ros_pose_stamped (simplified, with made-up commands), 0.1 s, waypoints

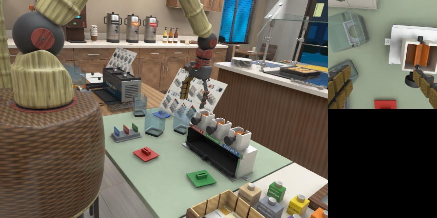R 650 -87 982, -3 11 -99, -6 -99 -11, 102. Base. Camera -195 -728 1337, 67 65 -36, 72 -69 8
pose: {position: {x: 0.6500, y: -0.0872, z: 0.9816}, orientation: {x: -0.998, y: 0.028, z: 0.014, w: 0.053}}
gripper: {position: 0.1025}
base: {forward: 0.0000, left: 0.0000, turn_left: 0.000}

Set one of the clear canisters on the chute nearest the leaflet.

pose: {position: {x: 0.6914, y: -0.0299, z: 0.9816}, orientation: {x: -0.999, y: -0.027, z: 0.038, w: 0.020}}
